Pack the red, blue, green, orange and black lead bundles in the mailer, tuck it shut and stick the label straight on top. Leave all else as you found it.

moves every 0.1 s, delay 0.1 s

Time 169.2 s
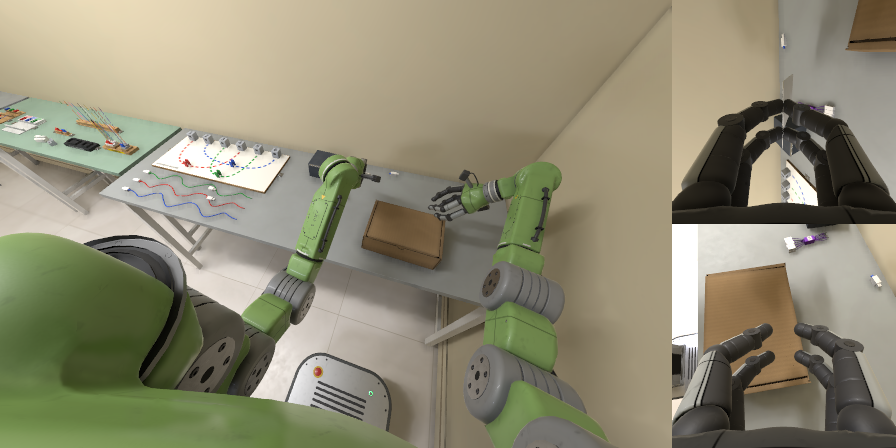C554 R584641373441574531547500588023t518480647i518519647m482520647r482481647e583602286 L523628399527560575480580443000t519504645i518493646m482494646r482504645e475629292 E519553

L538498469499500500500
L539499467
L538500467498501500500
L536501468
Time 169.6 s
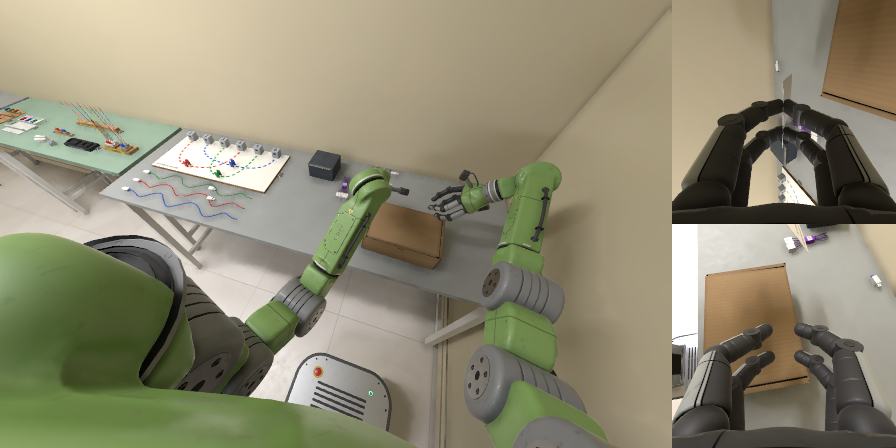C554 R584641373441574531547500588023t518480647i518519647m482520647r482481647e583602286 L540628385527561574479579442000t519504645i518493646m482494646r482504645e481629287 E519553

L535501469498500501500
L534501469
L532501471498500500500
L527502474
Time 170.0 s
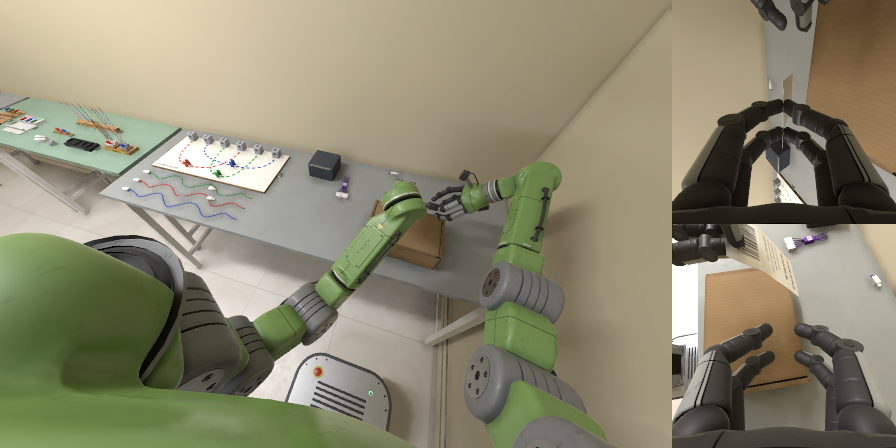C554 R584641373441574531547500588023t518480647i518519647m482520647r482481647e583602286 L556629372526564573479577440000t519504645i518493646m482494646r482504645e487627283 E519553

L519500481499501500500
L511500489
L504500495
Li500523486r500482491
